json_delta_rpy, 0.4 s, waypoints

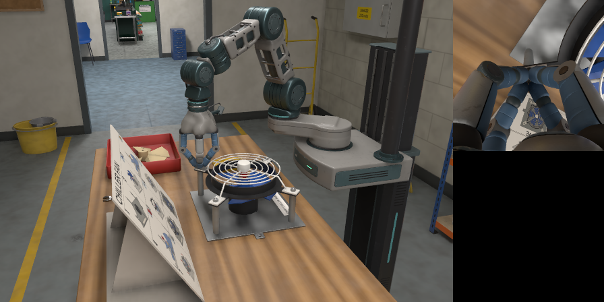R 534 91 119, 1 0 -100, 16 99 0, 6, tips 0 -12 158, 13 0 158, 0 13 157, -13 0 158. Base. Camera 723 1159 597, -23 -90 -38, -97 25 -1

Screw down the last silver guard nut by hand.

{"arm": {"position": {"x": 0.0, "y": 0.0, "z": -4.0}, "rotation": {"roll": 0.0, "pitch": 0.3, "yaw": -56.8}, "grip": 0.02, "thumb": {"thumb_x": 0.0, "thumb_y": 0.9, "thumb_z": -0.8}, "index": {"index_x": -3.0, "index_y": 0.0, "index_z": -1.0}, "middle": {"middle_x": 0.0, "middle_y": -2.7, "middle_z": -0.9}, "ring": {"ring_x": 2.1, "ring_y": 0.0, "ring_z": -0.7}}, "base": {"forward": 0.2, "left": 0.0, "turn_left": 0.1}}
